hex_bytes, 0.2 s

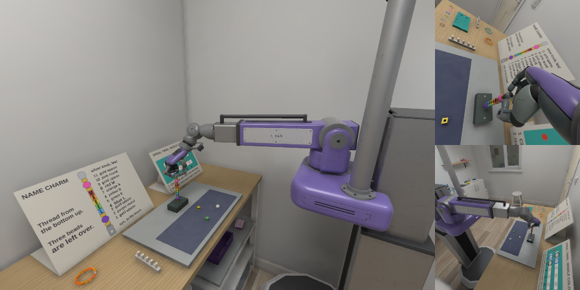R -190 426 852, 1 100 2, -87 1 -49, 7, tips 18 29 104, 18 66 106, 6 36 87, -8 31 79, -18 32 71. Camera 1398, 0 30 95, 100 0 0

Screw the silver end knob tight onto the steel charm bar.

8018127FE7F57FB30AEC4800800800800800800800800800800800800800800800
